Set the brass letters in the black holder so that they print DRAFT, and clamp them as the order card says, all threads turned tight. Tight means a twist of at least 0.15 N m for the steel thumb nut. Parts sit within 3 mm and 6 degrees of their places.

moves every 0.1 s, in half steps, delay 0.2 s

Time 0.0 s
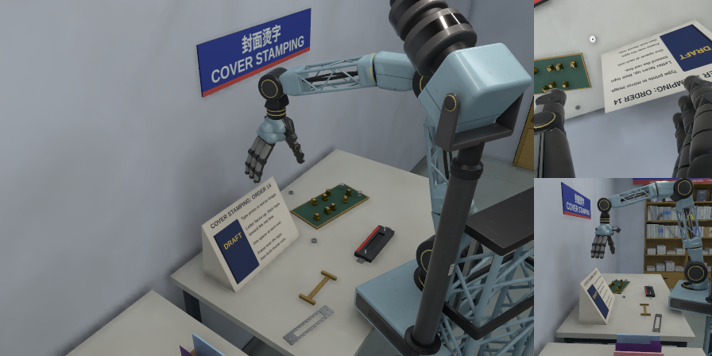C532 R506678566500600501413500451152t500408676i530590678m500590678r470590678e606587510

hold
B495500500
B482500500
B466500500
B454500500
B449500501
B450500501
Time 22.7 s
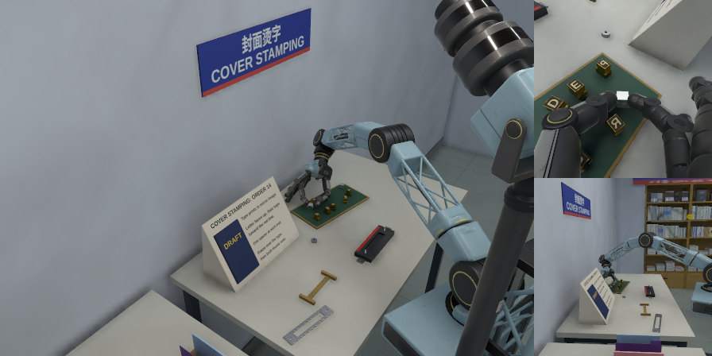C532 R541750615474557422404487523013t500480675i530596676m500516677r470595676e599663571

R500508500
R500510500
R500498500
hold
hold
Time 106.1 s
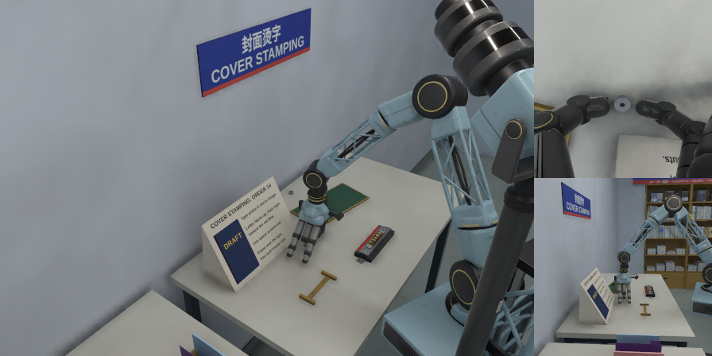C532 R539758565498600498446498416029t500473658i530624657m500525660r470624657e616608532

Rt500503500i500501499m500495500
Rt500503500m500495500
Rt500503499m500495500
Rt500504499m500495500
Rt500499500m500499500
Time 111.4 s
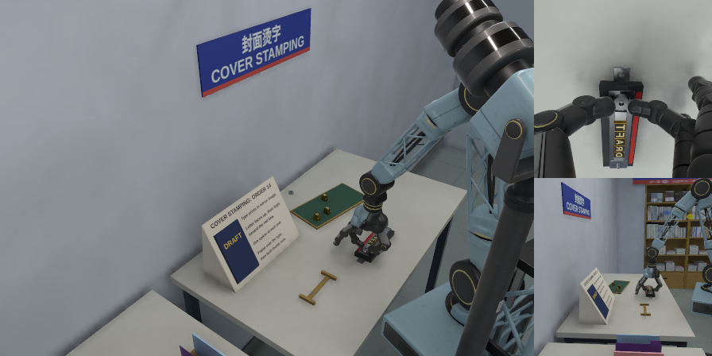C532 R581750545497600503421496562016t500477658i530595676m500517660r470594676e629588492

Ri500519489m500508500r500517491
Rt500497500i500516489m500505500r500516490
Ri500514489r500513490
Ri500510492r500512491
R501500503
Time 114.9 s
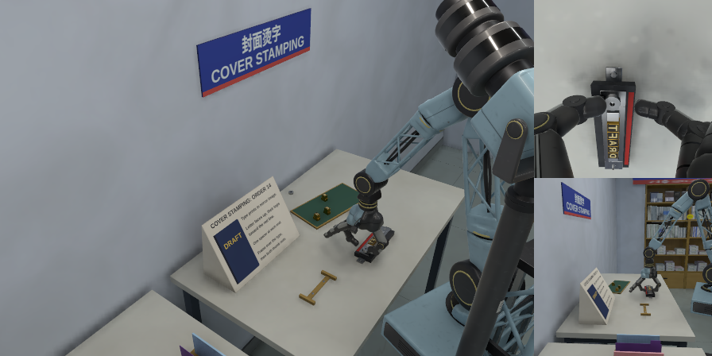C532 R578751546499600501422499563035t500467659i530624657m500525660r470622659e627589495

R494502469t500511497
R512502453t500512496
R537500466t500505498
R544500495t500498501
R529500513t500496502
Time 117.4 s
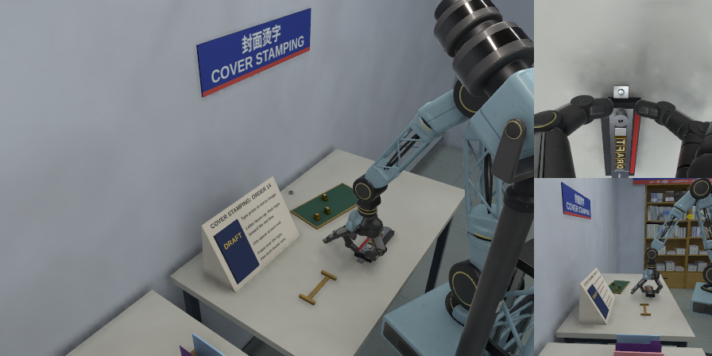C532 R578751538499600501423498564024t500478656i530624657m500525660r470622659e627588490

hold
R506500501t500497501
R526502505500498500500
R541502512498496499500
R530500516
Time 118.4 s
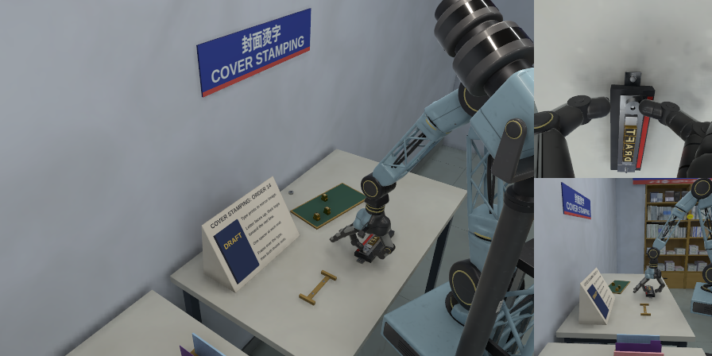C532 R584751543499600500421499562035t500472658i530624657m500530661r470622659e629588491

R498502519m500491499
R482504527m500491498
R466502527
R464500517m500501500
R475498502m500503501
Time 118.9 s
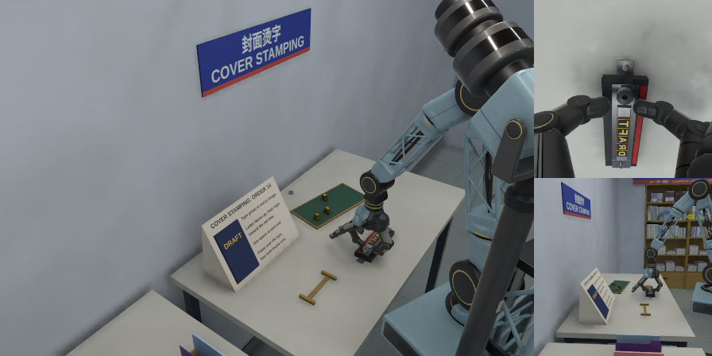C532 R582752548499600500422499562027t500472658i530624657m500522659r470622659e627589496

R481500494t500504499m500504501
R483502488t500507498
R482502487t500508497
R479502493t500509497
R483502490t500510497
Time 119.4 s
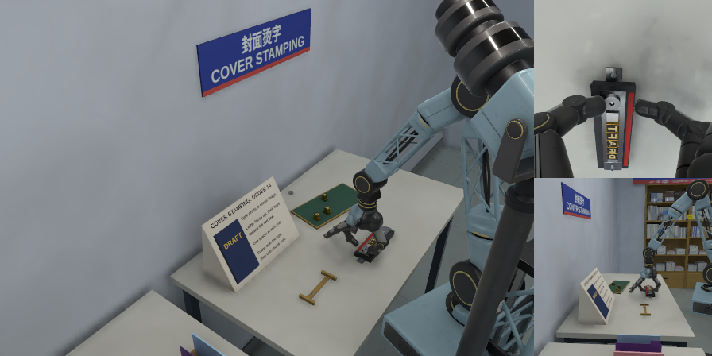C532 R578751546500600500422500562036t500467659i530624657m500525660r470622659e626589496

R494502469t500512497
R511502450t500513496
R535500465t500505499
R545500496t500498501
R531502514500502500500t500495502
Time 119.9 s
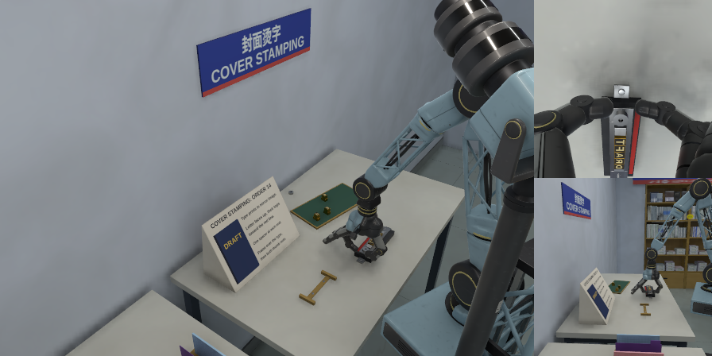C532 R580751538499600501422499562025t500477656i530624657m500526660r470622659e627588490

R512500516t500496501
R512502518m500496499
R512502516m500494498
R514502513t500499500m500493498
R514502513m500492498
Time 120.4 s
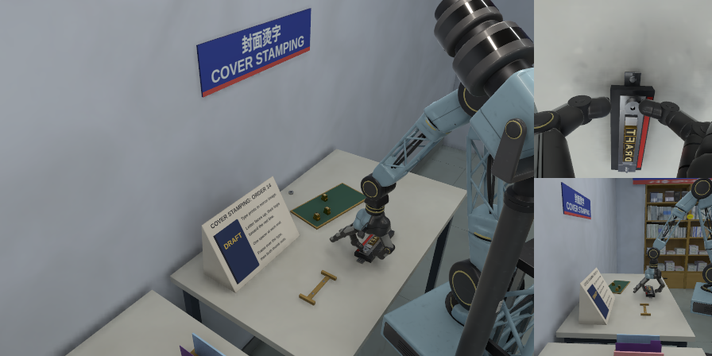C532 R584751542499600501422499562034t500473658i530624657m500530661r470622659e629588491

R500502520m500491498
R482502527
R468502527m500494498
R465500520m500501500
R475500502m500503501
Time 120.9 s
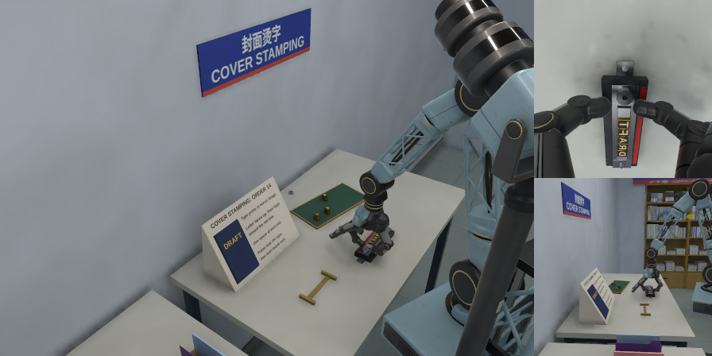C532 R582752548499600500422499563026t500472658i530624657m500522659r470622659e627589495

R480500491t500504499m500504501
R483502488t500507498
R481502489t500508498
R479502493t500509497
R483502490t500510497
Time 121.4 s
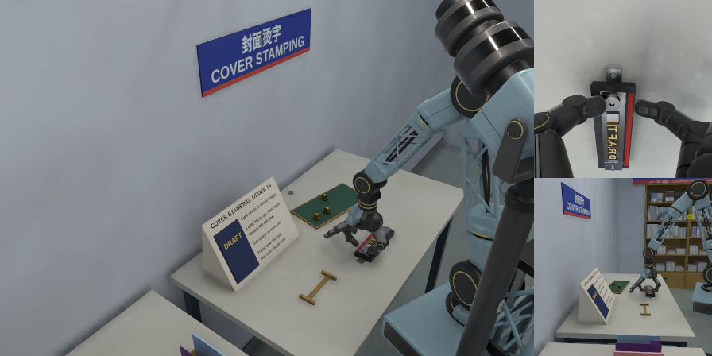C532 R578751546500600500422500563036t500466659i530624657m500525660r470622659e626589496

R496502470t500512496
R512502453t500512496
R535500465t500505499
R544500494t500498501
R531500514499502502500t500496502
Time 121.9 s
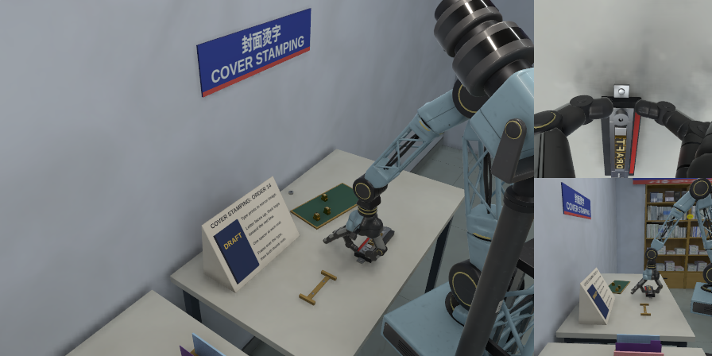C532 R580752538499600501422499563025t500477656i530624657m500525660r470622659e627588490

R512500516t500496501
R513502521
R514502517m500495499
R514502513m500493499
R512502512
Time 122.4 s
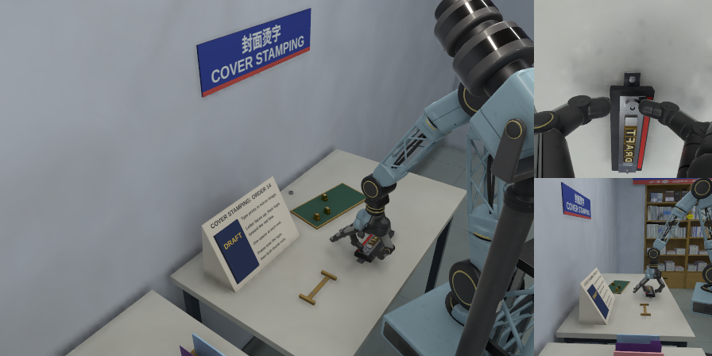C532 R584751542498600501422498563034t500473658i530624657m500530661r470622659e629588491

R500502520m500492498
R484502526m500492498
R468502527
R463500519m500501500
R475500502m500503501
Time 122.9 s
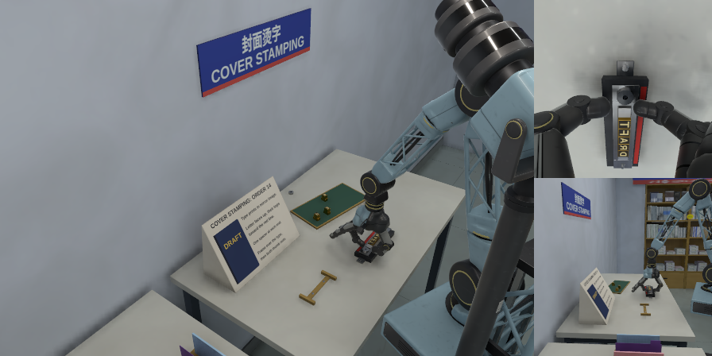C532 R582752548498600501423498564027t500472658i530624657m500522659r470622659e627589495

R481500494
R483502490t500507498m500502501
R481502489t500508498
R479502493500502500500t500509497
R483502490t500511497
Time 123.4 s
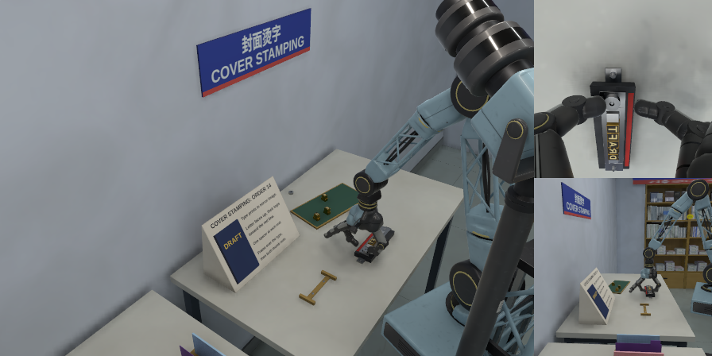C532 R578751546499600500423499563035t500466659i530624657m500525660r470623659e626589495

R496502470t500512497
R509502451t500513497
R513500460t500505499
Rt500498501
R500500500t500495501
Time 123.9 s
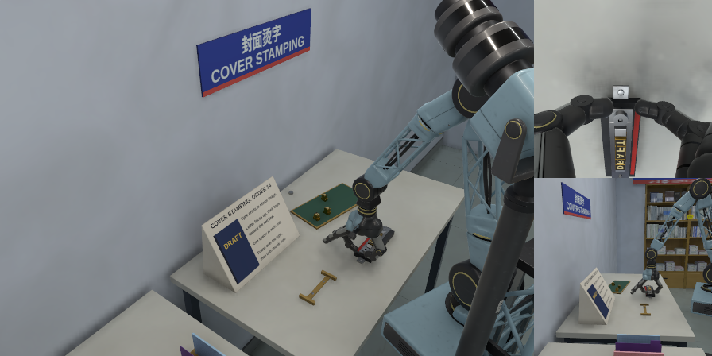C532 R578752538499600501423499564024t500477657i530624657m500525660r470623659e626588491

hold
R504500500
R524500504500496500500
R539500511500494500500
R531500514
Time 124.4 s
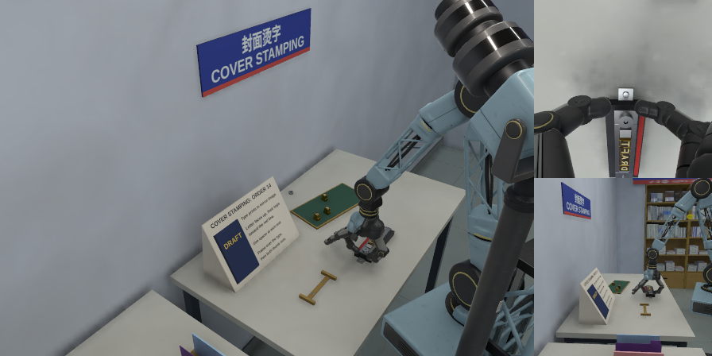C532 R580752538499600500422499563029t500473658i530624657m500525660r470623659e627588490

R512500516
R513502521m500497499
R515502520500502500500
R514502513m500494498
R512502512m500493498
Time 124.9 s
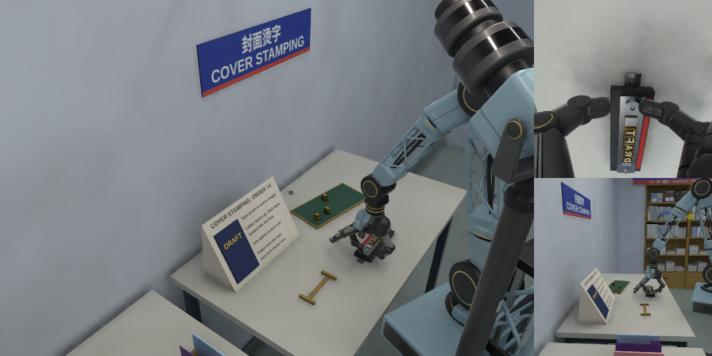C532 R584751542498600501421498562034t500472658i530624657m500530661r470623659e628588491

R500504520m500492498
R487504525m500492498
R486502518
R492498508m500501500
Rm500503501
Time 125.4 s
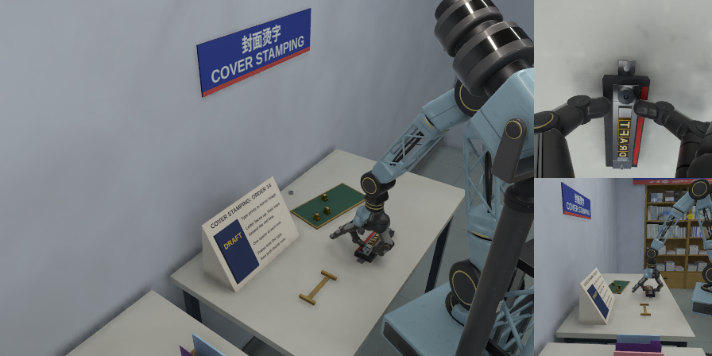C532 R583752547499600500422499562027t500472658i530624657m500522659r470623659e628589495

hold
R501496498t500499500m500503501
R501484498
R498470505500496500500
R489458524503484499500
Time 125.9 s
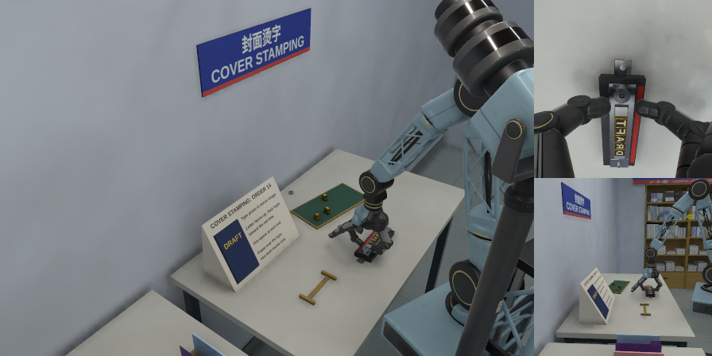C532 R583750547499600500422499562031t500472658i530624657m500526660r470623659e628588493

R478456549503474499500
R466470581503464499500e498510543
R458486604503458499500e490522577
R453496615503456499500
R450498613504454500500
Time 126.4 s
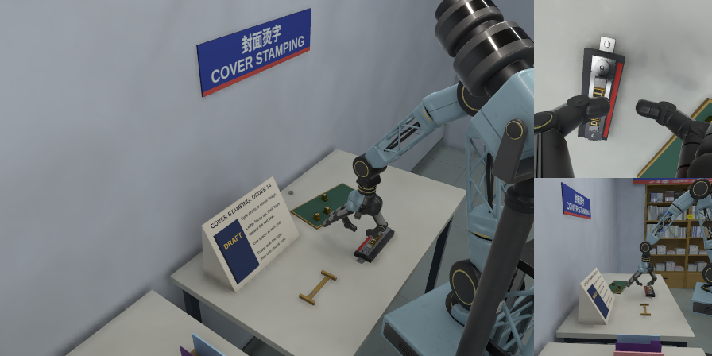C532 R577742563499600502408498540031t500472658i530624657m500526660r470623659e629590499

R451500614506454501500
R451502614506454501500
R446502612506454501500
R440502609505456502500
R434500604505456502500
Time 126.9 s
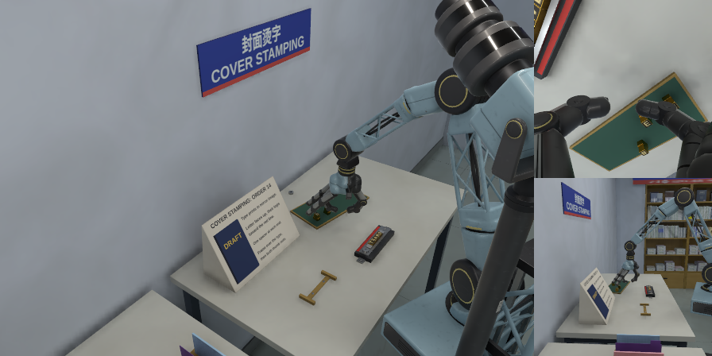C532 R564742593498600505400499498031t500472658i530624657m500526660r470623659e624600522

R427500601505454502500
R418500595507454503500
R417502592506456505500
R415500592506454505500
R416502590505454504500
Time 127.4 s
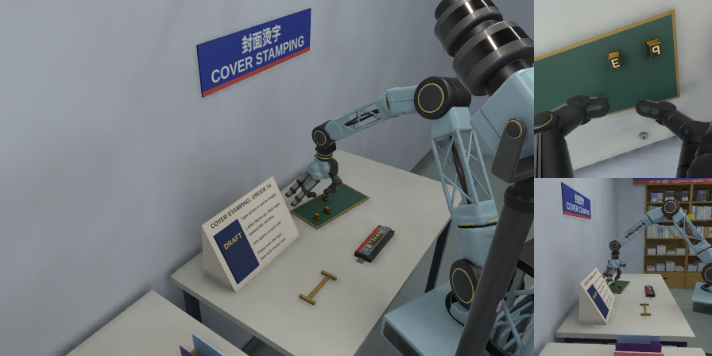C532 R545742619494600507409498458031t500472658i530624657m500526660r470623659e619615543

R420506587505458504500
R427512579505462504500
R442524562505466504500
R457536542505472504500
R477536523503482503500
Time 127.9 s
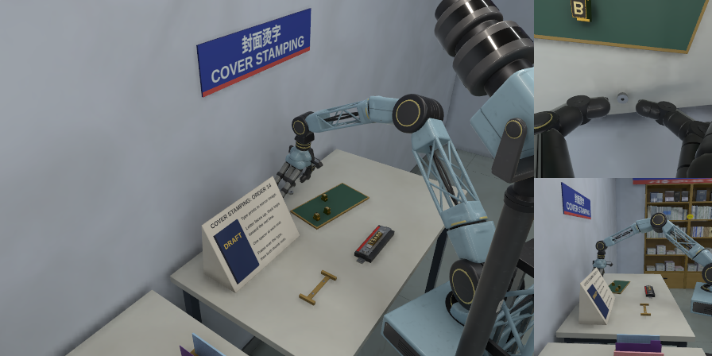C532 R525744641489599506431497427031t500472658i530624657m500526660r470623659e611637560

R490528509503490503500
R497514501
hold
hold
R501502498
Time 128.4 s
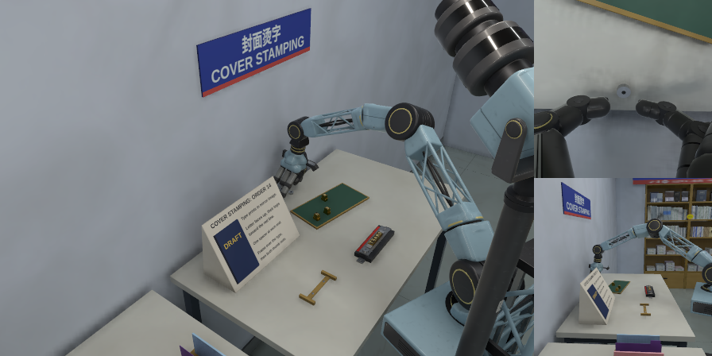C532 R522750644487599506438497421031t500472658i530624657m500526660r470623659e609643564

R499512497
R497524497
R496530498
R498528499
R500520500
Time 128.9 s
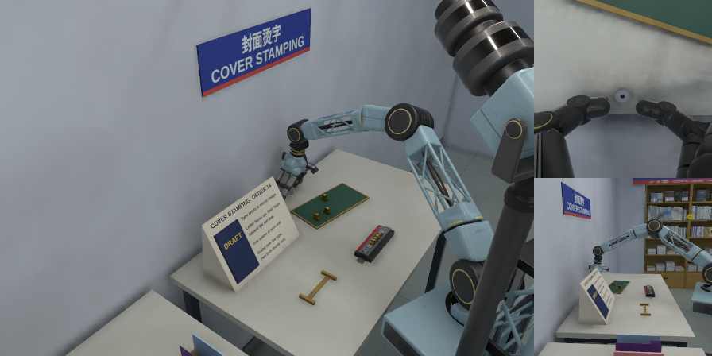C532 R522754644487599507438497421031t500472658i530624657m500526660r470623659e609644564

R501514498
R501508498
hold
hold
hold
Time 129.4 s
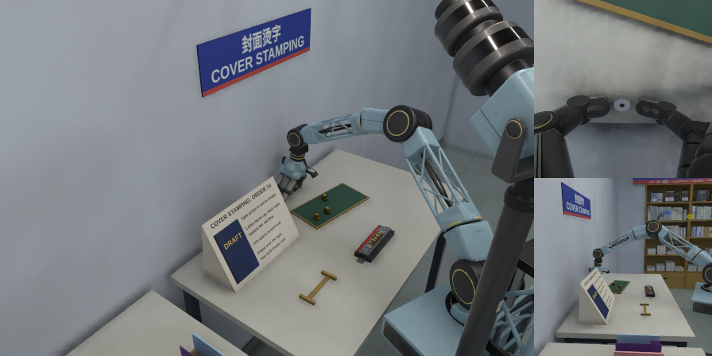C532 R522758644487599507438497421031t500472658i530624657m500526660r470623659e608645565

Rt500504500m500497500r500502498
Rt500506500m500495500
Rm500495500
Rm500495500
Rt500503500m500495500
Rm500495500
Rt500503500m500495500
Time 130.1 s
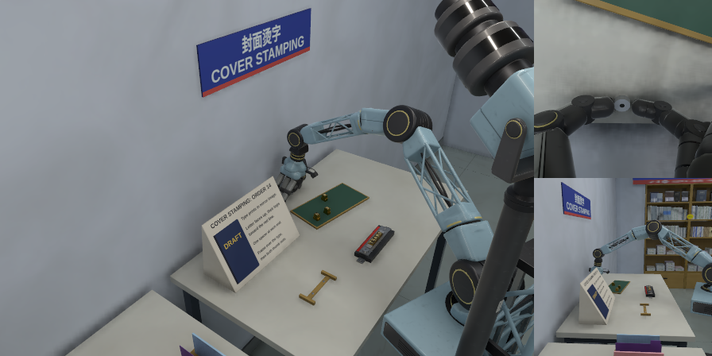C532 R522758644487599507438497421019t500477658i530624657m500520660r470622660e608645565

Rt500499500m500499500
Rt500501499i500498502m500497498r500502498
Rt500502498i500494505m500496497r500499501
R500492500t500503498i500493506m500495497r500497502
R500478500i500492506m500495498r500497503
R501454498501506498500i500492506m500496499r500497502
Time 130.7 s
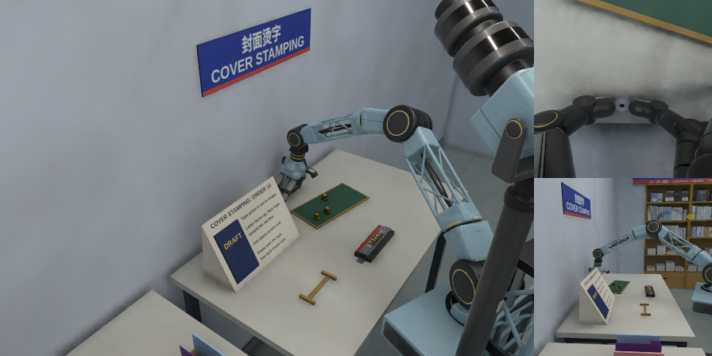C532 R522757644487599507438497421014t500479657i530620661m500516659r470620661e608645565

R506430496501516498500t500503499i500492506r500494504e506468481
R522420479500526500500t500504498i500492505m500494498r500493505e528446471
R554430458498538499500t500505498i500492505m500493497r500492505e544422454
R579450436498544499500i500492505m500492497r500492505
R591474424498548499500t500506497i500492505m500492496r500492505
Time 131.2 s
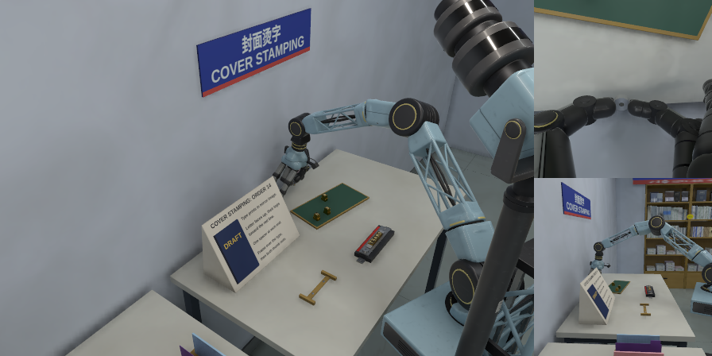C532 R527742639489599509425498434014t500479658i530608669m500516660r470611667e614633558

R599492419498548499500i500492504m500491496r500492505
R600500418498548499500r500492505
R601500416498548499500i500496502r500493504
R600498418498548499500i500497501
R600498418498550499500
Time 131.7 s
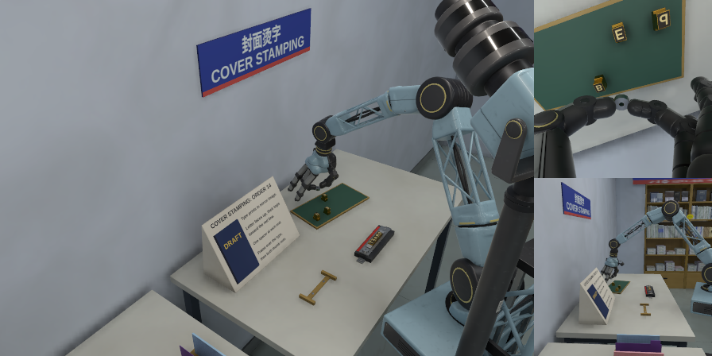C532 R552738618493599513404497473014t500479658i530598675m500516660r470600675e624609536

R600498418498548499500
R600500418496548498500
R600500418496548498500
R599500419498548499500
R599498419499548497500
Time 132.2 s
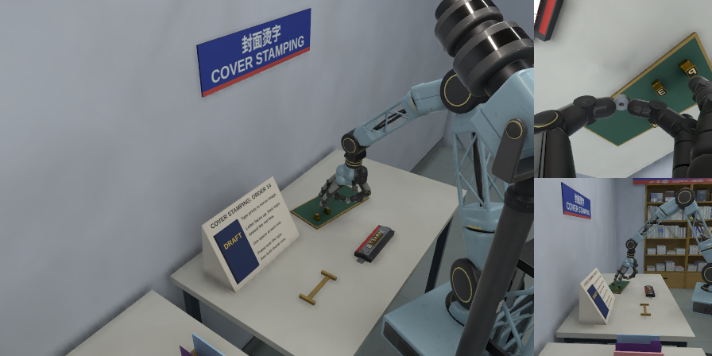C532 R579738596498599515402496517014t500479658i530595676m500516660r470597676e630595513

R594502421499548497500
R584510428496544498500
R569522443496536498500
R546536466498526499500
R521540483499516497500
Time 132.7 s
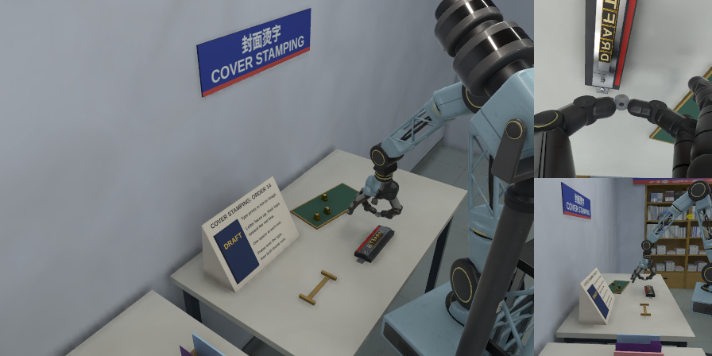C532 R602741577504599514417496555014t500479658i530595676m500516660r470597676e634588495

R508534492499508497500
R502524496
hold
R499502502500500500500
hold
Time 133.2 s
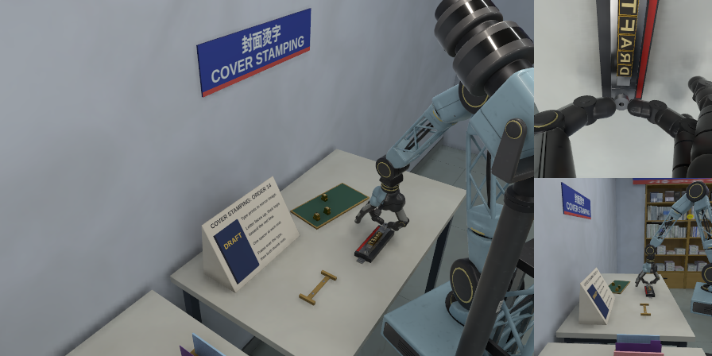C532 R605748574506599513421497561014t500479658i530595676m500516660r470597676e633590500

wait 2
R499502502
R499506502
R501506503
R502506501
R502506501
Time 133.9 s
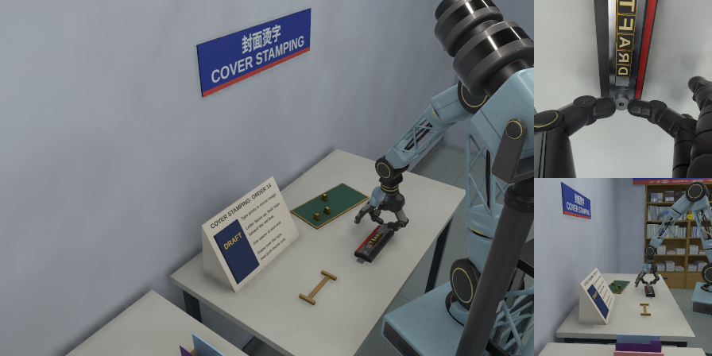C532 R605749575506599513421497561014t500479658i530595676m500516660r470597676e632590501

R500506500
R500506500
R500506500
R500500500
hold
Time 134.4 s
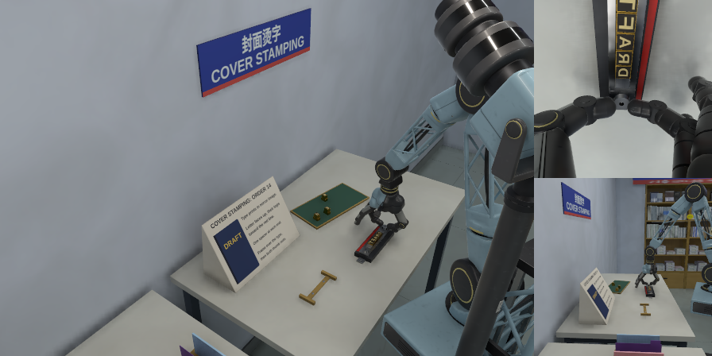C532 R605750575506599513421497561014t500479658i530595676m500516660r470597676e632591502

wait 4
Rt500505498m500493496r500499500
Rt500502499m500497499
Rt500499500m500501500r500501500
Rr500501500
Rt500498500m500502500
Rt500497500i500507497m500504500r500506497
Rt500494500i500515492m500507500r500514491
Rt500494500i500517490m500508500r500519487
Rt500496500i500516490r500518487
Ri500513491r500513490
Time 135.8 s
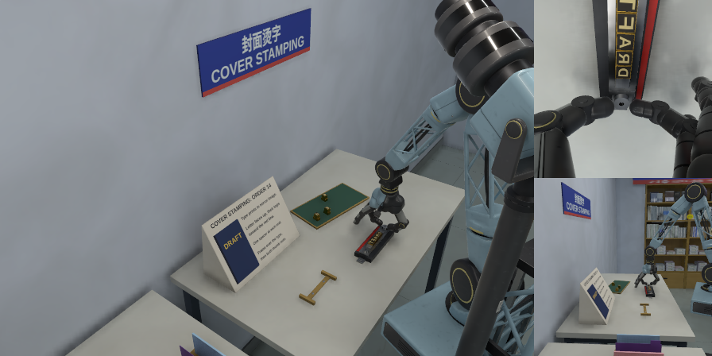C532 R605750575506599513421497561023t500475658i530605671m500521660r470606671e632591502

Ri500510492r500508494
Ri500508494r500505496
R500500500497500501500
R497504492487502505500
R496506485478502510500
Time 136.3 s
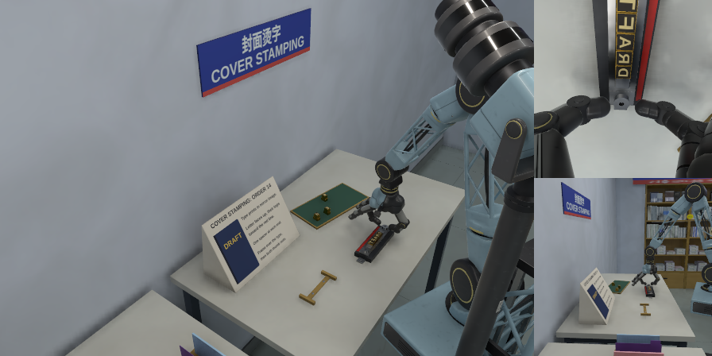C532 R605750575506599513421497561030t500472658i530623658m500526660r470624658e632591502

R506504481483500510500
R519500482
R518500488
R512502499
R507502503m500495498
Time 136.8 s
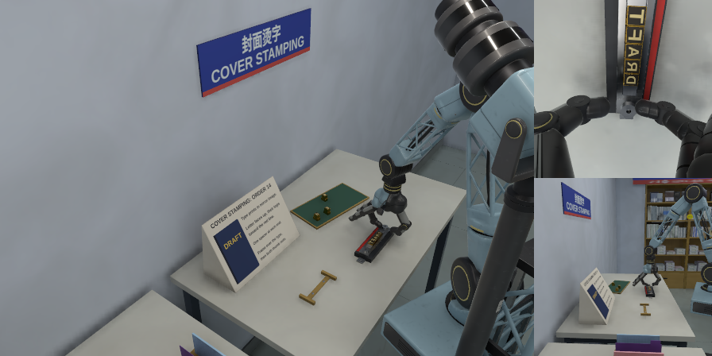C532 R606751571500600502421499562034t500472658i530625657m500529661r470624657e636591504

R506502505m500494498
R506502505m500493498
R508502506m500492498
R511500509m500492498
R515502511m500491497
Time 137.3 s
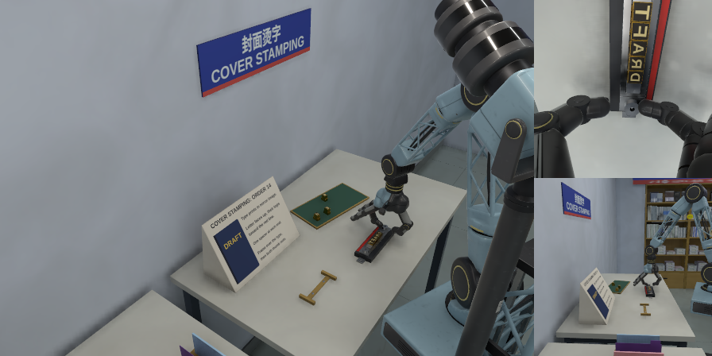C532 R607751572500600502421499562035t500472658i530625657m500530661r470624657e636591505

R518502508m500491497
R517504510m500490497
R504504530m500489497
R489504550m500488497
R466502537m500496499
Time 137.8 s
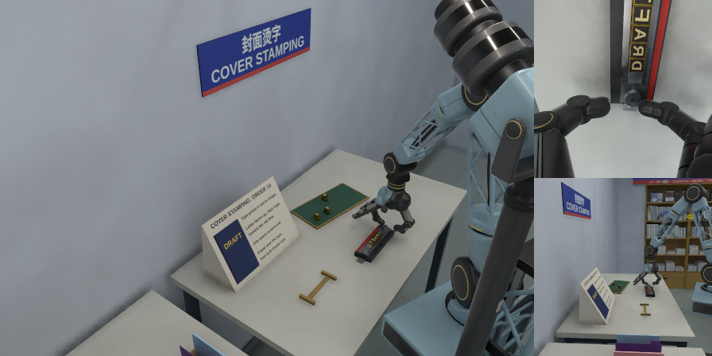C532 R610751575500600502421499562033t500472658i530625657m500528661r470624657e637592507

R456500507m500504501
R466498487m500506502
R482500481500502500500
R483502475t500503499
R477502472t500505498
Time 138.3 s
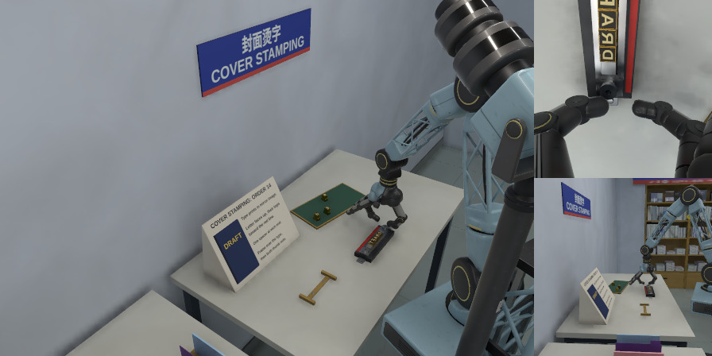C532 R604751581501600501421500562031t500469659i530624657m500524659r470624657e635594511

R479500484t500508497m500501500
R483502490t500509497
R498502484t500510497
R513502475t500512497
R529502474t500510497
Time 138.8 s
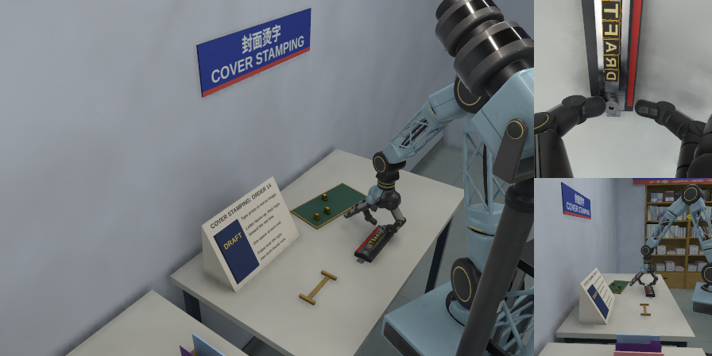C532 R601751575501600501422500562036t500467659i530624657m500525660r470624657e634593508

R537500481t500502500
R528500495t500497501
R514500508
R509502510t500497501m500495499
R508502508m500494499
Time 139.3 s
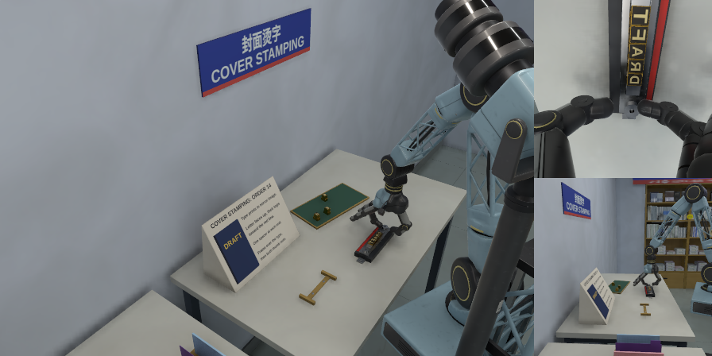C532 R607751571500600502422499562032t500475657i530624657m500530661r470624657e636591505

R509502504
R509502504t500499500m500493498
R509502504m500492498
R508502501m500491498
R513504501m500491498
